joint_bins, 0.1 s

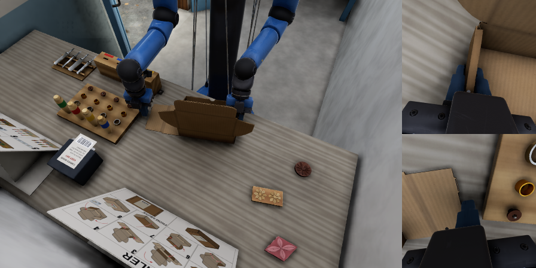R joints 8 4 95 0 -99 -7, 457 -267 26, -1 0 -100, -1 -100 0, 0. L joints -23 -10 102 -14 -61 25, 476 99 23, 56 -1 -83, -1 -100 1, 18. Torso joints 731. Base. Camera 960 52 770, -50 -9 -86, -16 99 -1

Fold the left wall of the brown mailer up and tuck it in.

128 128 125 128 131 129 1 128 128 128 128 128 128 48 128 128 128 128
